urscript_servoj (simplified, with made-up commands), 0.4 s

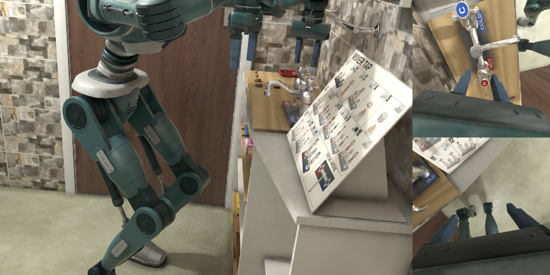R joints 90 37 -72 112 -83 106 -104, 397 -125 969, 0 0 -100, 0 -100 0, 110. L joints 86 41 -75 93 88 -102 -46, 494 204 925, 0 0 -100, -99 12 0, 44. Torso joints 307. Base. Camera 751 -1168 1204, -36 85 -38, 91 41 7
right: servoj([1.5778, 0.6424, -1.2638, 1.9537, -1.4462, 1.8568, -1.8111])
right: rq_move(0)
left: servoj([1.5027, 0.7242, -1.3153, 1.6264, 1.5342, -1.7824, -0.7998])
left: rq_move(154)
set_torso([0.307])
set_base([0.000, 0.000, 0.0000])

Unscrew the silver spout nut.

left: servoj([1.4850, 0.6297, -1.3219, 1.5593, 1.5012, -1.7661, -0.4833])
set_base([0.000, 0.000, 0.0001])
